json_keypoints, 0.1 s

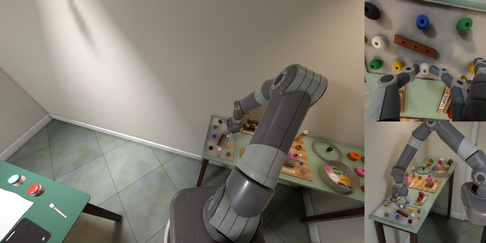R 544 -231 41, 0 -1 -100, 95 -30 0, 22, tips 0 -24 176, 30 114 165, 0 20 177, -30 115 165. Base. Camera 16 149 895, 62 -6 -78, -10 -100 0
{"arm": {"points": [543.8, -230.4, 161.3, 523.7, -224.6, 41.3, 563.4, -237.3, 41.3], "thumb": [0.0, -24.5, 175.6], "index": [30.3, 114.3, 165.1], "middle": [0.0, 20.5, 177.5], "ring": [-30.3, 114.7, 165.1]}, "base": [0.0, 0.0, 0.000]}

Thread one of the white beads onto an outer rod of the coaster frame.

{"arm": {"points": [522.1, -237.4, 199.1, 509.2, -233.7, 79.2, 534.5, -242.3, 79.1], "thumb": [0.0, -14.9, 172.7], "index": [30.3, 106.3, 170.1], "middle": [0.0, 6.6, 172.5], "ring": [-30.3, 106.7, 170.1]}, "base": [-0.1, 0.0, 0.000]}
